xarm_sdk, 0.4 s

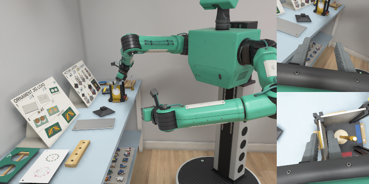R 401 -639 117, 37 -32 -87, -66 -75 0, 18. L 609 61 231, -30 -93 -20, -95 31 1, 47. Base. Camera 1156 821 637, -52 -79 -33, -83 56 -5
right.set_servo_cartesian([401.4, -639.2, 117.0, 179.9, -29.3, -41.4])
right.set_gripper_position(139)
left.set_servo_cartesian([609.0, 60.9, 231.0, 178.4, -78.6, -106.3])
left.set_gripper_position(360)
base.move(0.0, 0.0, 0.0)

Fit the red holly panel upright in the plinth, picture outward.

right.set_servo_cartesian([413.0, -643.7, 178.6, 179.9, -29.4, -43.9])
left.set_servo_cartesian([608.6, 61.4, 231.2, 178.6, -78.7, -106.5])
base.move(0.0, -0.2, 0.0)
